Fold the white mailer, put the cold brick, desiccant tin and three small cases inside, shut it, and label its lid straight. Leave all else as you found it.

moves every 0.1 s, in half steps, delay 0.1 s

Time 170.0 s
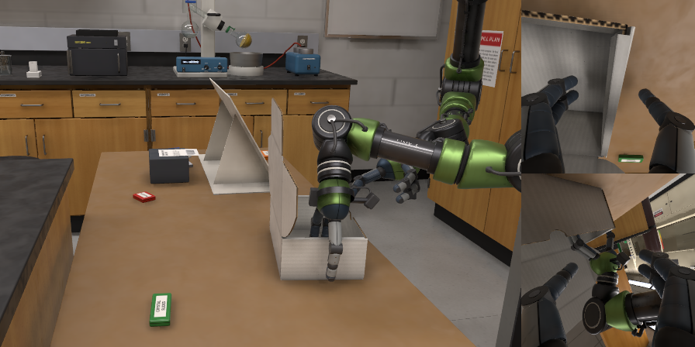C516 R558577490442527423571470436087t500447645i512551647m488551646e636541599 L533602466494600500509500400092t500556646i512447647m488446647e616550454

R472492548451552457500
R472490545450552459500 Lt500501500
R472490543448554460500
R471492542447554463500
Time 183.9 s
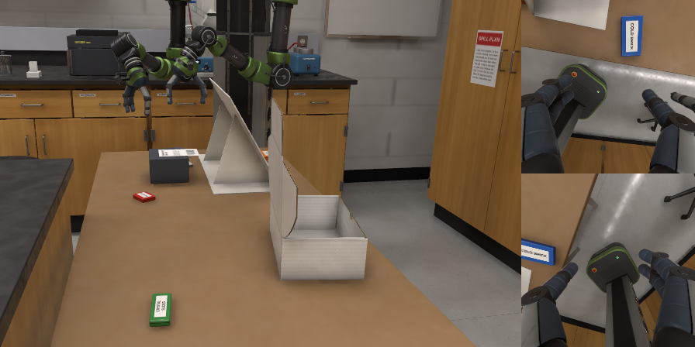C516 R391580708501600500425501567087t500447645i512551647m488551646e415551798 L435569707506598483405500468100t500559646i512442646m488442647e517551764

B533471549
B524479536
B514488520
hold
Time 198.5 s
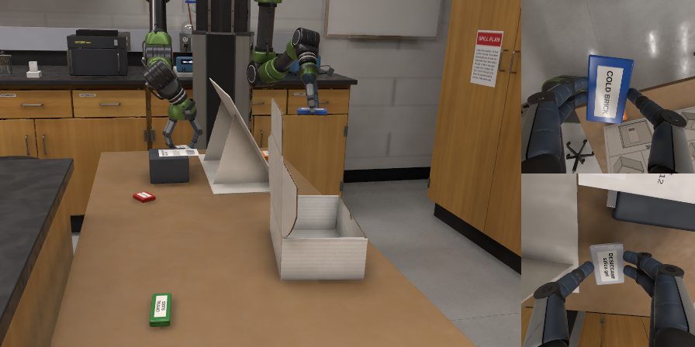C516 R441596648500600500410500456040t500472645i512528646m488528646e409535725 L546569686517598498487500401053t500534645i512465647m488464646e502551774

R479500507500506500500
R456504515500512500500
R423508529500522500500
R397508541500528500500
R382506555500534500500
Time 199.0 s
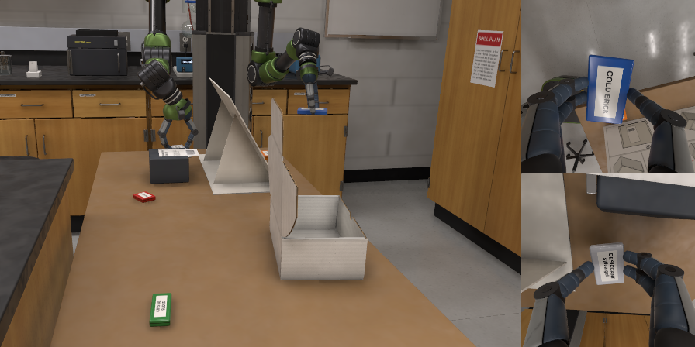C516 R435597649500600500408500462040t500472645i512528646m488528646e406538728 L546569686517599498487500401053t500534645i512465647m488464646e502551774

R378504564500536500500
R381502573501538502500
R386498579499538503500
R394492589499538503500
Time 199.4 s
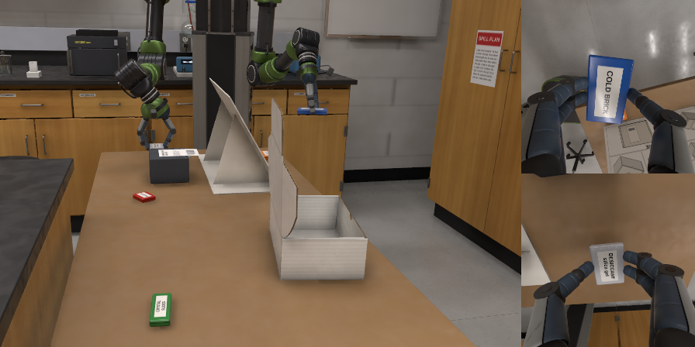C516 R416598659500600500402500481040t500472645i512528646m488528646e399545742 L546569686517599498487500401053t500534645i512465647m488464646e502551774

R400488597501538502500
R407482604500538500500
R416476609500540500500
R426470614500540500500
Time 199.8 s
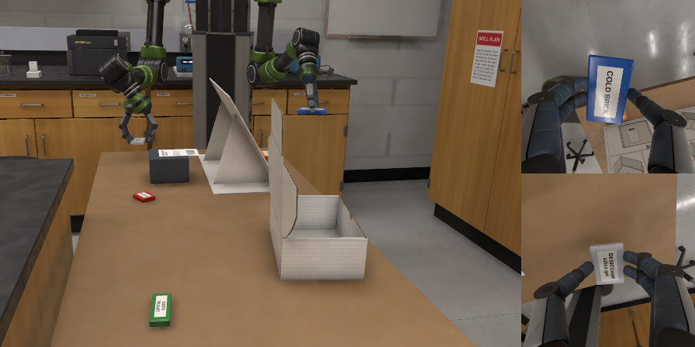C516 R398596674500600500400500502040t500472645i512528646m488528646e396550759 L546569686517599498487500401053t500534645i512465647m488464646e502551774

R435466618501540502500
R445460622501540502500
R455454624503540501500
R465448622503540501500
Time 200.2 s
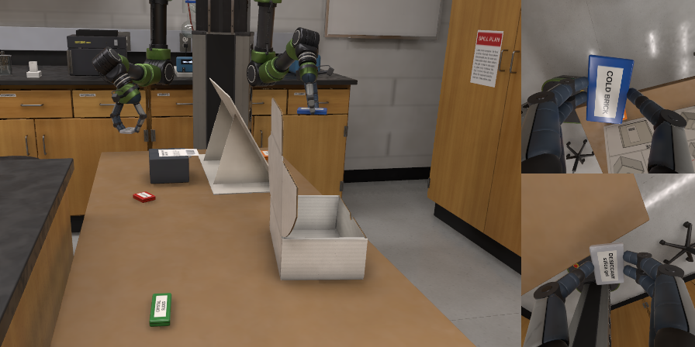C516 R387591693500600499403500525040t500472645i512528646m488528646e399551777 L546569686517598498487500401053t500534645i512465647m488464646e502551774

R474446618503540501500
R485452600501534502500
R493460577500526500500
R497474548
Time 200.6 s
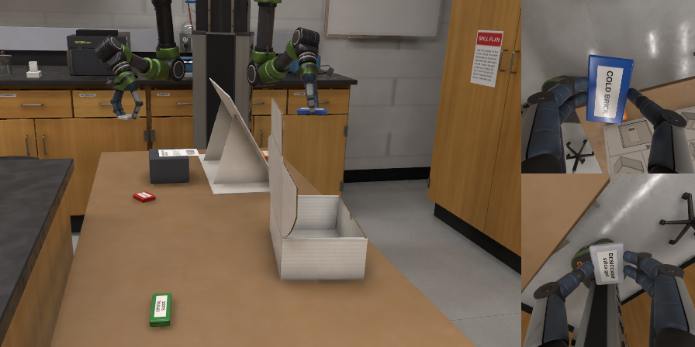C516 R382583712500600500411500546040t500472645i512528646m488528646e408550792 L546569686517598498487500401053t500534645i512465647m488464646e502551774

hold
hold
hold
hold
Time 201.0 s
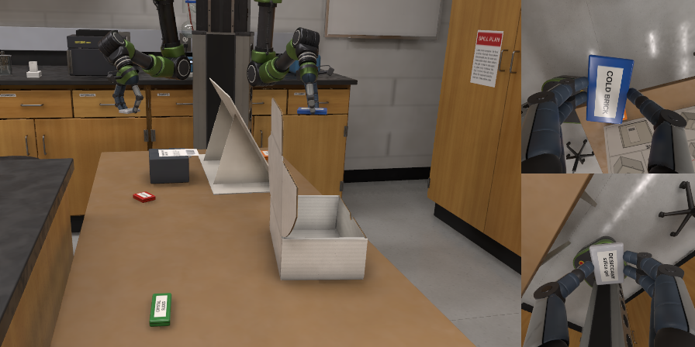C516 R382579717500600500414500552040t500472645i512528646m488528646e412549796 L546569686517598498487500401053t500534645i512465647m488464646e502551774

Lt500486498m500508498 B499502499
B496509494
B492518488
B488527482
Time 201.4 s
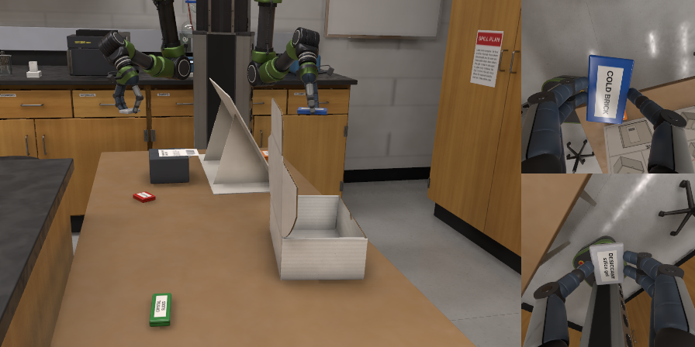C516 R382580718501600500415500552040t500472645i512528646m488528646e413549796 L546569686518598498487500401053t500535645i512466647m488465646e504551774

R509496504 B484536477
Rt500514497m500487497 B481544472
B479551467
B477556464
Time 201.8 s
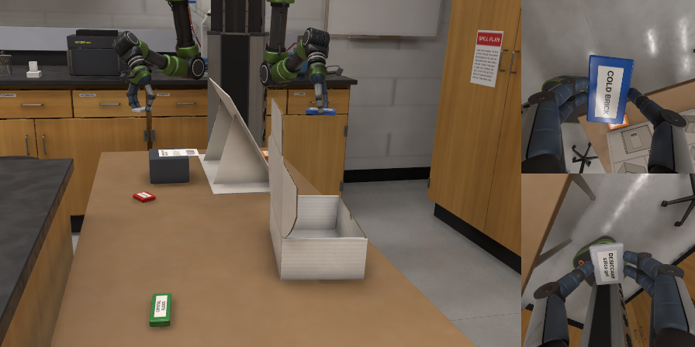C516 R393580728500600500418500558040t500472645i512528646m488528646e430549804 L555569685517598497480500402053t500535645i512466647m488465646e518551776

B475559462
B475561460
B475562460
B475561461
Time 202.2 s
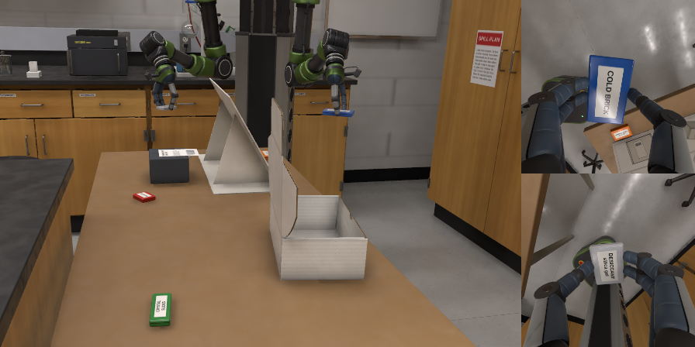C516 R414579743500600500426500567040t500471645i512528646m488528646e458549813 L569569681517598495469500405053t500535645i512466647m488465646e543551775

B475558462
B477554464
B480549468
B482542473
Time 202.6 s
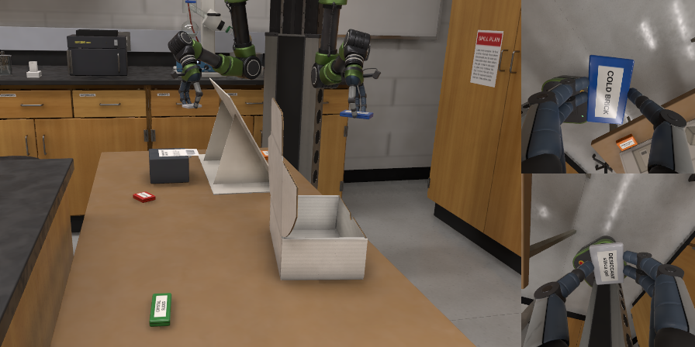C516 R436579755500600500434500575040t500471645i512528646m488528646e488549820 L584569675516599493458500409053t500535645i512466647m488465646e568551772

B485534478
B489526483
B493517489
B497507495
